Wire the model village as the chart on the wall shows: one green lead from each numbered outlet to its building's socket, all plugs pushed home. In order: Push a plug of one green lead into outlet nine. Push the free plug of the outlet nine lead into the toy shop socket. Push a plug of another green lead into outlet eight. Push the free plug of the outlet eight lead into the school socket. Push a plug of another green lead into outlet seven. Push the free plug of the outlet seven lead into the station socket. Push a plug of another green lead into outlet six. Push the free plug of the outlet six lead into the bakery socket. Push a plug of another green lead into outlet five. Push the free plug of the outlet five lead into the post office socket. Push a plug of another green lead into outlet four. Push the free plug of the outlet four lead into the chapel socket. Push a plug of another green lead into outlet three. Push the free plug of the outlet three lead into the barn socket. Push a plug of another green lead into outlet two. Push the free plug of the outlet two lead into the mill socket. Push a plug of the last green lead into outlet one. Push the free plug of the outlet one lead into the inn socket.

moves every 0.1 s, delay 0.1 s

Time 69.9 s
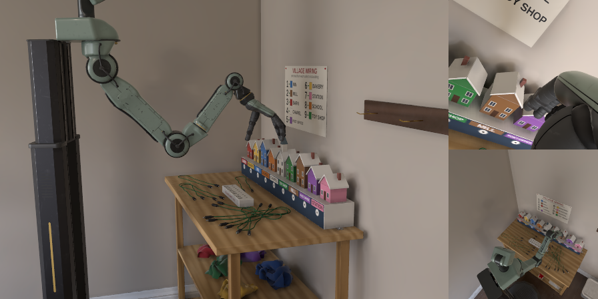C510 R538573760500600500600500498115t519487648i527625649m505626650r484626645e448577745

hold
Rm500498500
Ri497500500m500477498r500488501
Ri495500500m501448482r500451492
Ri493500499m502436455r502430465
Rm502453450r503440438
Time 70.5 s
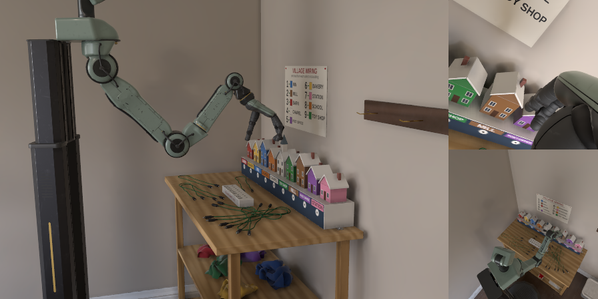C510 R538573760500600500600500498092t519487648i522623649m506573630r483576636e448577745

Rm502480464r504472445
hold
Rm500498492r500500491
Rm500499494
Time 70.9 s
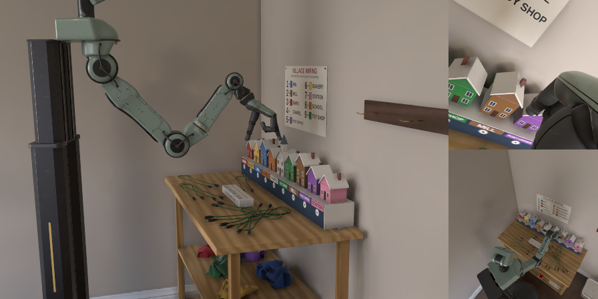C510 R538573760500600500600500498081t520487647i520621650m508553594r487548581e448577745

Rm500500496 B497500504
B490500513
B481500525
R497498502 B473499537
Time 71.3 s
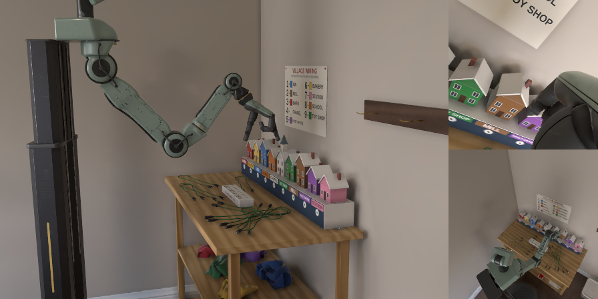C510 R534574767500600500600500502081t520487647i520621650m508553590r487548580e444577748

B465499547
B460498553
R498499500 B457498557
B456498559
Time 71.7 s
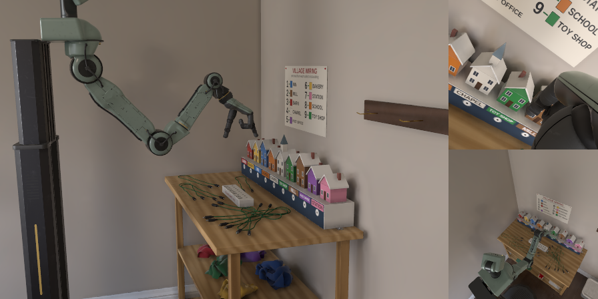C510 R508573793500600500598500517081t520487647i520621650m508553590r487548580e423577761

B456498557
B459498554
B465498547
B472499537
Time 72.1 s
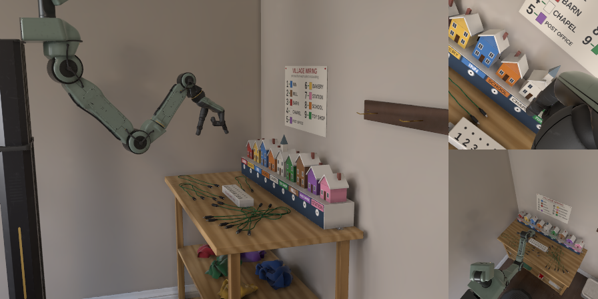C510 R478573816500600500594500534081t520487647i520621650m508553590r487548580e400577770

B480499525
R504502499 B489499513
R504501498 B499500506
R503501499 B510500508
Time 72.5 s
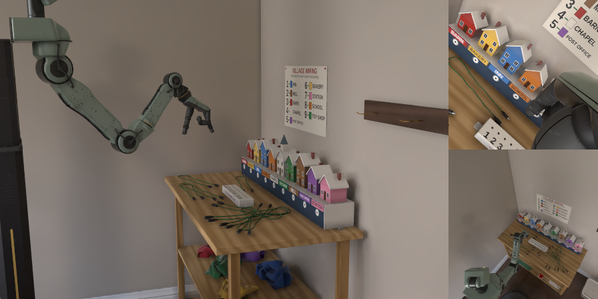C510 R468573821500600500592500538081t520487647i520621650m508553590r487548580e393577771

B521500518
B532500528
R501502503 B541501537
B547502544
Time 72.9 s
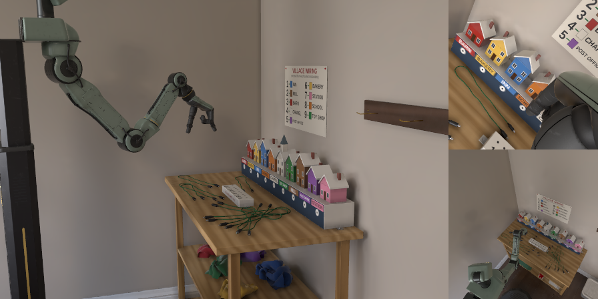C510 R473573838500600500589500545081t520487647i520621650m508553590r487548580e401577782

B552502547
B556502548
R500500501 B557502551
B556502551
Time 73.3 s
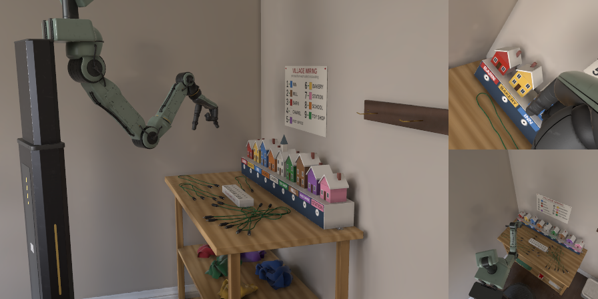C510 R476573871500600500581500558081t520487647i520621650m508553590r487548580e413577805

B552502547
B547502542
B539501535
B530501526
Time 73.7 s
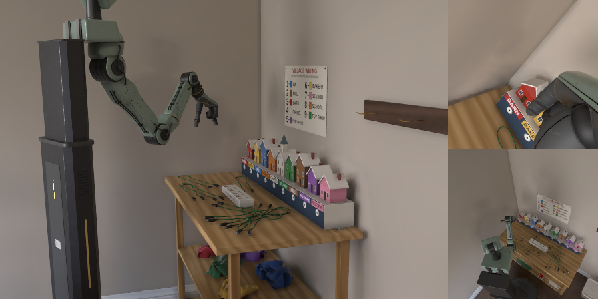C510 R475574900500600500573500568081t520487647i520621650m508553590r487548580e420577826

R500498497 B520501518
R500498497 B509500508
hold
hold
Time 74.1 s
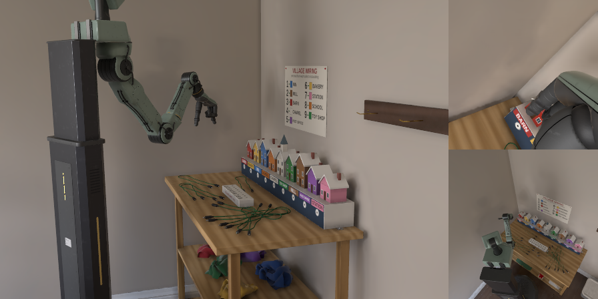C510 R474574907500600500571500571081t520487647i520621650m508553590r487548580e422577831

R500500496t500503501i500498500 B500500500
R502504494t500506501i500495500
R503508486t500509501i500493500
R503511474500499501500t500510500i500495498
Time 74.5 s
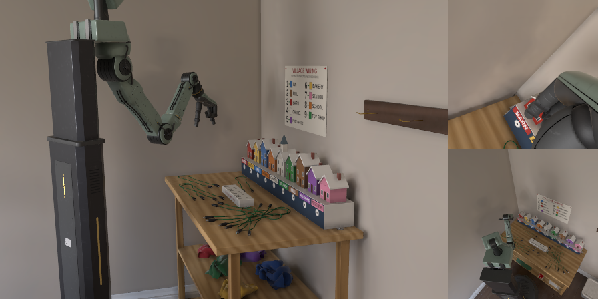C510 R474575903500600500571500571071t520493649i520613652m508553590r487548580e422579829

R504516460501498502500t500510500i500497498
R507521450501497502500t500510500i500496499
R508524447501497502500t500511500i500493500
R508524446501497502500t500510497i500490496
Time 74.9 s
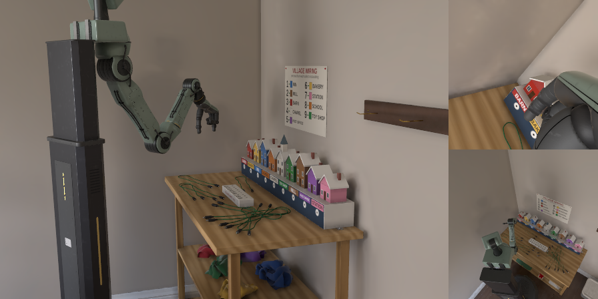C510 R476584883498600502568500573055t520506649i520607650m508553590r487548580e420588813

R508524446501497503500t500511491i500489490
R507524446501496503500t501511484i501490485
R507524446501496503500t502509483i502491485
R508524446501497503500t501505490i501496492
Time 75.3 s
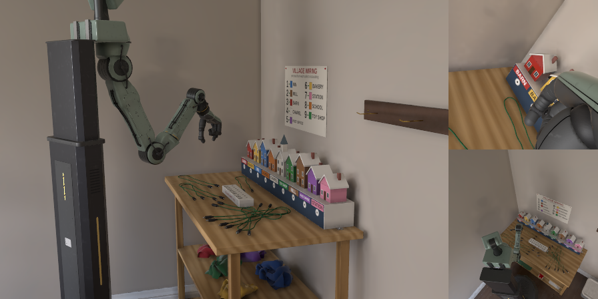C510 R479594859494600504563500577032t521521634i521591635m508553590r487548580e415596795

R508524446500497503500t501504495i501496496
R508524447500496502500t500501499i500501500
R508524447501496502500t500504498i500496499m500500498r500500498
R507524446501497503500t500498500i500500499m500500499r500500499
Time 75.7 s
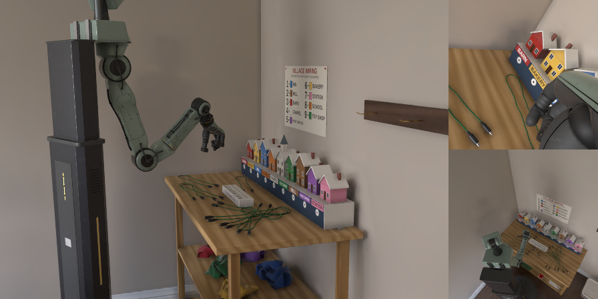C510 R482605835491599506559500581028t522524629i522589631m508553589r487548580e408600782

R507524446500497503500t500502500i500497499m500500501
R507524447500497502500t501503499i501494498m500499500
R507522452500498501500t501511497i502488496m500500497r500500497
R506518460500498501500t501500500i500499500m500501500r500500501
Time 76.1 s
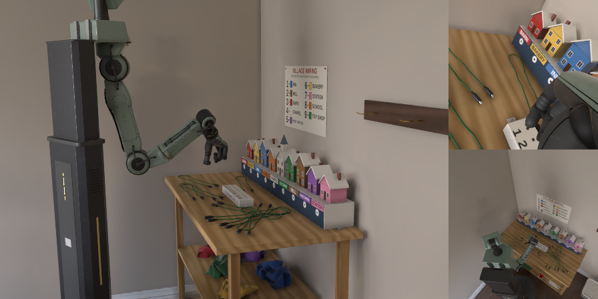C510 R484615812487599508556500583019t522529628i523581629m508552588r487548579e404601775

R504512474t500498501i499505502m500500501r500500501
R502506486
R501502495
R500501499
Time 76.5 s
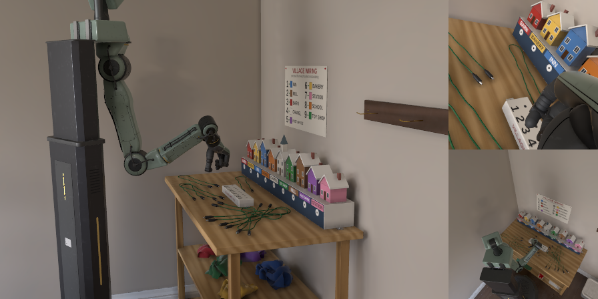C510 R485619804487599508555501584023t522527629i522586631m508552589r487548579e404601774

hold
hold
R502501499
R505502495499500501500
R511506487498499501500
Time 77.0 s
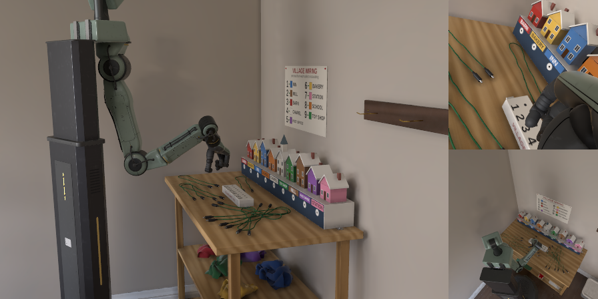C510 R486619803486599507555501584024t522527629i522586631m508552589r487548580e405601774

R519510478498499501500
R527515466498498502500
R531517456497498503500
R530517451497498503500
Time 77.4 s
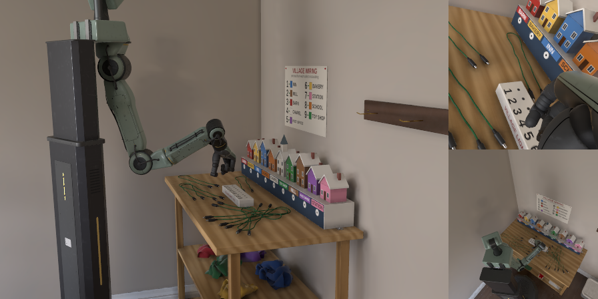C510 R495625791483598504552506585024t522527629i522586631m508552589r487548580e415598770

R526516448497497502500
R522514445498497502500
R519512443499497503500
R515510441499497503500
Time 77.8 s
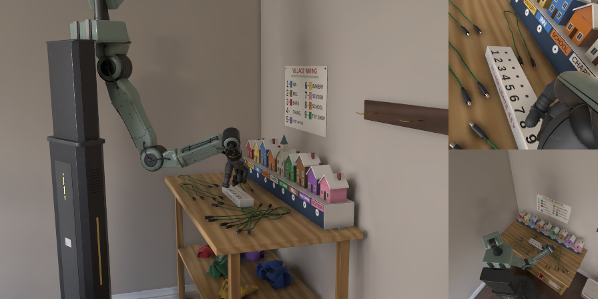C510 R505631767478598501548510587024t522527629i522586631m508552589r487548580e429591760

R511508439500497502500
R505506439501496502500
R500504439502496502500
R495502439502497502500
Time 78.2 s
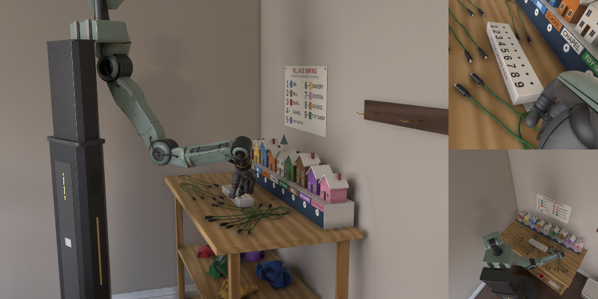C510 R508635740474596502543510590024t522527629i522586631m508552589r487548580e439582746

R491500439503497501500
R487498443504497501500
R484498448504497501500
R484502457504497500500
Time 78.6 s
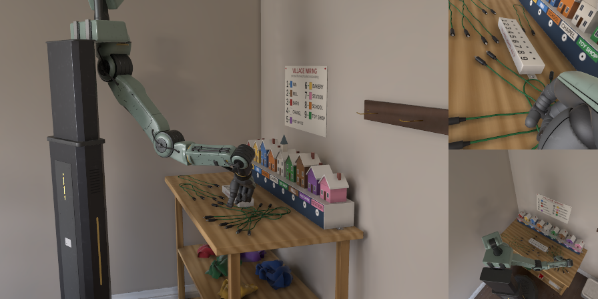C510 R503635714471596508539504592024t522527629i522586631m508552589r487548580e444570729

R486508468503498500500
R488511477502499500500
R493510489
R498508498
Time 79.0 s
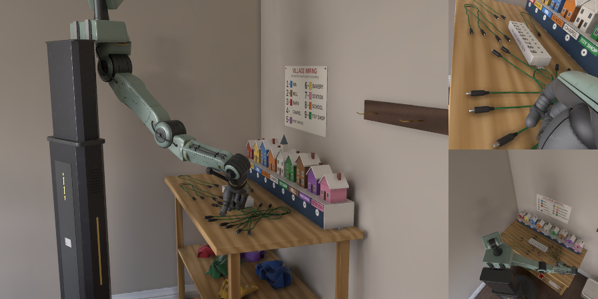C510 R497639702471595512536499593024t522527629i522586631m508552589r487548580e445561719

hold
hold
hold
R499504505
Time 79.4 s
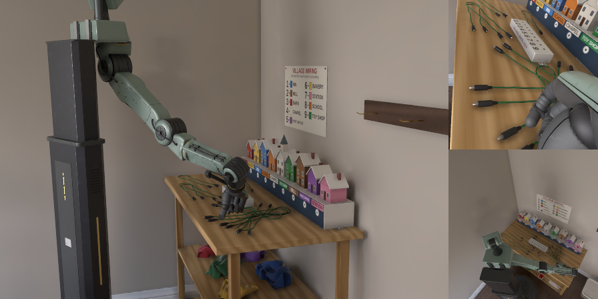C510 R497640702471595512536500593024t522527629i522586631m508552589r487548580e446561719

R498508512
R497514520
R496519523
R497521517
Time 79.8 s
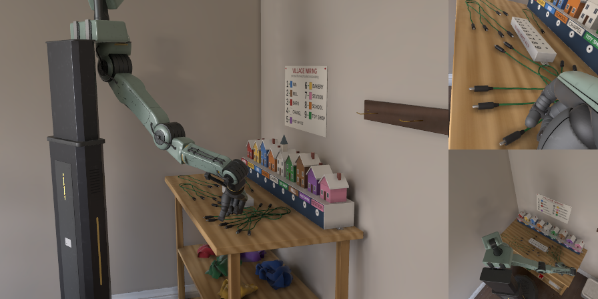C510 R496645708471595511536500593024t522527629i522586631m508552589r487548580e443569725

R499520509
R500514503500500500500
R500508500
R500503500
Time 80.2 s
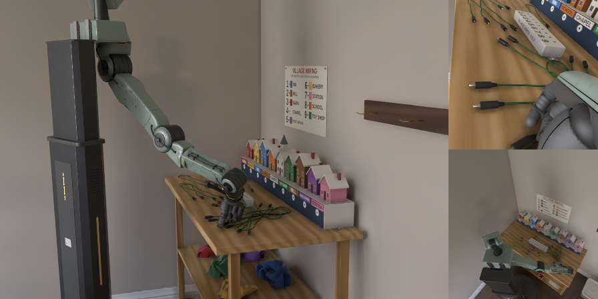C510 R495652711471595511536500593024t522527629i522586630m508552589r487548580e444567725

hold
hold
Rt500503500i501497500
R500502500t500507500i501493500
Rt500510500i501490500
